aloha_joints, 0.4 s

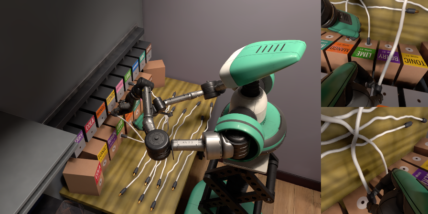R joints 47 19 -57 90 22 -68 -63, 580 -28 91, 74 -36 -56, -1 83 -56, 5, tips 15 33 124, 16 59 125, 7 46 62, -10 43 56, -23 42 51. L joints 88 25 -79 89 44 -92 -69, 620 123 290, 74 60 -29, 0 44 90, 4, tips 17 -34 124, 15 -61 126, 7 -45 62, -11 -44 56, -22 -42 51. Torso joints 275. Base. Camera 45 981 1264, 27 -68 -68, -93 -36 0
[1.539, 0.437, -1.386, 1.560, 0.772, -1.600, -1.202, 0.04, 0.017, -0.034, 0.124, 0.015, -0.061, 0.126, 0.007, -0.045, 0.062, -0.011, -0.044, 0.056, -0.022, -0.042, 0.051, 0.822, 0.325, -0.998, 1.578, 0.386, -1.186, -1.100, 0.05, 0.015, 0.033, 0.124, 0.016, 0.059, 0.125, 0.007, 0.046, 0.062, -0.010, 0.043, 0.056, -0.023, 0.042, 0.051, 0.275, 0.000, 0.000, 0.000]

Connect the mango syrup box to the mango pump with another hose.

[1.536, 0.438, -1.387, 1.542, 0.777, -1.598, -1.212, 0.00, 0.017, -0.053, 0.117, 0.019, -0.039, 0.117, 0.006, -0.045, 0.062, -0.011, -0.044, 0.056, -0.022, -0.042, 0.051, 0.821, 0.322, -0.998, 1.554, 0.388, -1.177, -1.102, 0.00, 0.016, 0.051, 0.118, 0.019, 0.041, 0.118, 0.007, 0.046, 0.062, -0.011, 0.043, 0.056, -0.022, 0.041, 0.051, 0.275, 0.000, 0.000, 0.000]
